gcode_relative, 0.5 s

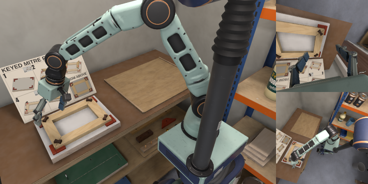R 425 462 185, 25 29 -92, -45 88 15, 110. Base. Camera -281 518 732, 65 -46 -60, -60 -80 -4

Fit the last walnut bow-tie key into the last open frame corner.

G91 G1 X-1.8 Y0.6 Z0.2 A0.0 B0.1 C-0.2 S109.8
